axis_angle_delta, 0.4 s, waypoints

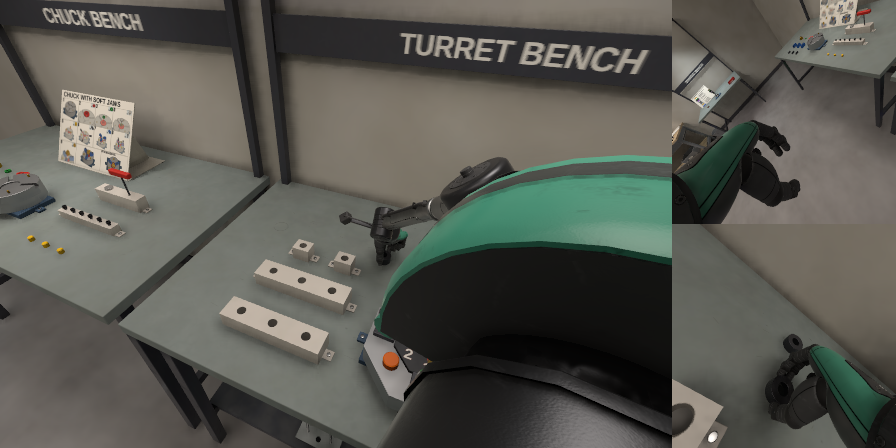R 380 -693 20, -1 -1 -100, 26 -97 1, 37, tips 15 20 125, 24 71 126, 6 73 125, -10 40 66, -21 39 60. L 455 406 448, -1 0 -100, -100 -1 1, 43, tips 15 -17 125, 24 -76 125, 6 -76 125, -10 -41 66, -22 -39 59. Base. Head -51 38. Camera 56 -67 678, 49 -61 -62, -78 -63 0

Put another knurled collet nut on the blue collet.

right position: 0.0 0.0 1.4; gripper: 1.9; thumb: 0.1 1.9 -0.4; index: -0.1 -0.9 -0.2; middle: -0.1 -1.0 -0.3; ring: 0.0 0.0 -0.4; little: 0.1 0.1 -0.4
left position: 0.0 0.0 -0.1; rotation: -0.97 -0.22 0.08 0.4; thumb: 0.0 0.0 0.0; middle: 0.0 0.0 0.0; ring: 0.0 0.0 0.0; little: 0.1 0.0 0.0
base: 0.0 0.0 0.0
